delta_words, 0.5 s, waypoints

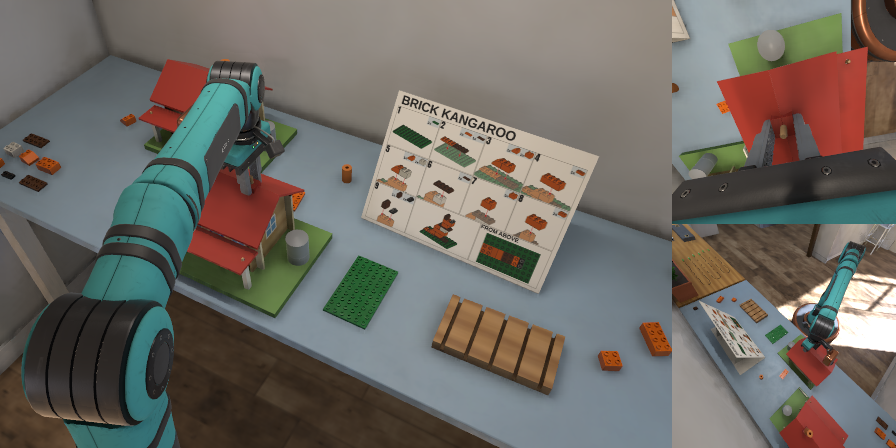R -170 786 830, 0 100 0, -47 0 -88, 25. Base. Camera 977, 0 74 68, 100 0 0

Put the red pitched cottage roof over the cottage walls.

R near 1 tipaway 0 open 15 B500500500
